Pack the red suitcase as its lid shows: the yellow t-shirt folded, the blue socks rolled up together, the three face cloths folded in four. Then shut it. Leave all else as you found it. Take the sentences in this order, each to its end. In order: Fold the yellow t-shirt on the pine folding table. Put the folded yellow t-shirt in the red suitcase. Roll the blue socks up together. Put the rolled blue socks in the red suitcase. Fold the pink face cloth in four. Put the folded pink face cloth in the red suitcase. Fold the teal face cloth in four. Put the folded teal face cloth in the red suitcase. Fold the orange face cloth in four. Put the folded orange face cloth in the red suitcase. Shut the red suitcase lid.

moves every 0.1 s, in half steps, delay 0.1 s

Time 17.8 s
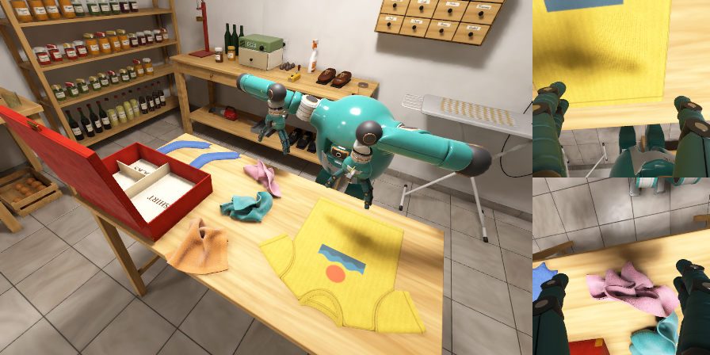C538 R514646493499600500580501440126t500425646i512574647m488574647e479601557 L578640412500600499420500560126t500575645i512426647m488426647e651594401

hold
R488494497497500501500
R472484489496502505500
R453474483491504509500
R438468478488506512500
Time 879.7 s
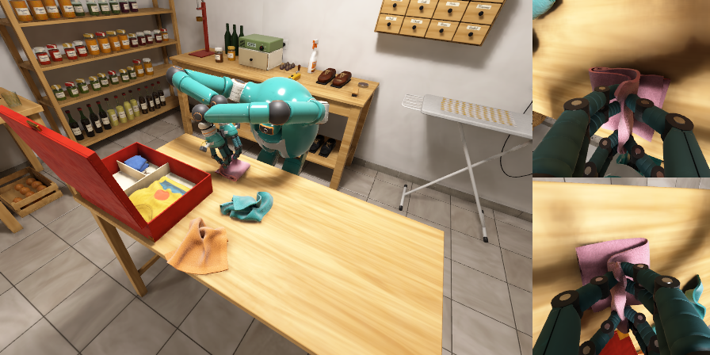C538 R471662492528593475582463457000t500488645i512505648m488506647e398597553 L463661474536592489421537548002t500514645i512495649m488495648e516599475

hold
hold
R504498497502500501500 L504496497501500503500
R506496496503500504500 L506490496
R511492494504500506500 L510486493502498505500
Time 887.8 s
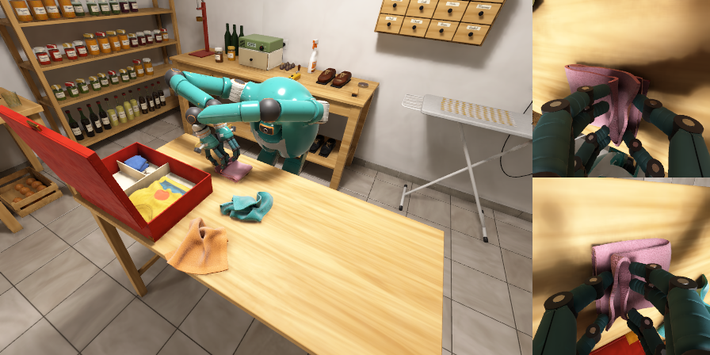C538 R466667494532591473581459458018t500482645i512517646m488517646e393601560 L456665478539591487422540548028t500523645i512478647m488478646e507601483

R476498513502500505500e493492521 L482498511502500505500
R476500513502500505500 L482498511502500505500
R476498513504500506500t500496500i500504500m500504500 L482496509504500506500
R479496512504500506500t500495500i500505500m500505500 L482496509504500506500
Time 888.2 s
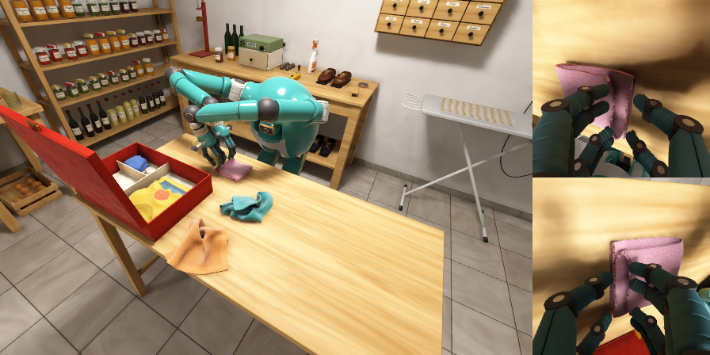C538 R461666497529592475583463458020t500481645i512518646m488518646e392600564 L452664481536593489421537549028t500523645i512478647m488478646e505602485

R482494509504500506500 L486496507504498506500
R488494508504500506500 L489494506504498506500
R489492506504502506500 L492492503503500508500
R491488505505502509500 L494490504503500508500
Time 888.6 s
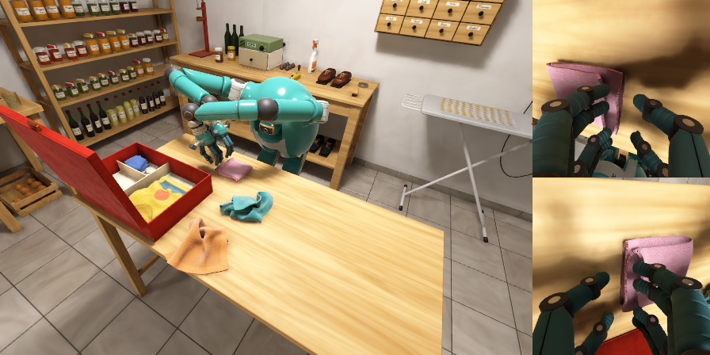C538 R458665499524594477584468456028t500477645i512522646m488522646e392599565 L449663482531595492419531549028t500523645i512478647m488478646e505601485

R491486505505500509500 L494488504505498509500
R494484504505500509500 L494486504506498507500
R496482503506502507500 L496484500506500507500
R498482504506502507500 L497482501505500509500
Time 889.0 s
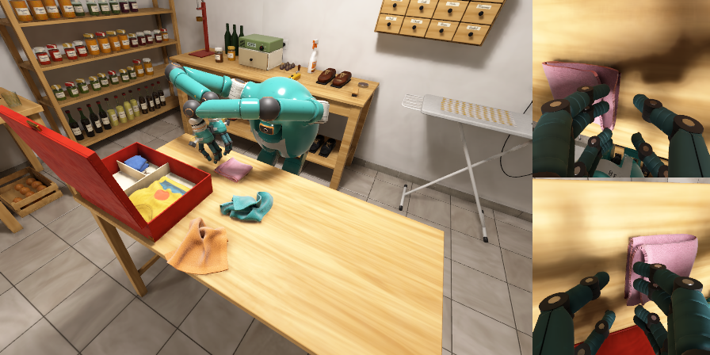C538 R456662500519596480585474455028t500477645i512522646m488522646e393597564 L448661483527596495417526550028t500523645i512478647m488478646e506600484

R497484501504500506500 L499484502503500508500
R500488500502500505500 L500488500503500504500
R500494500
hold
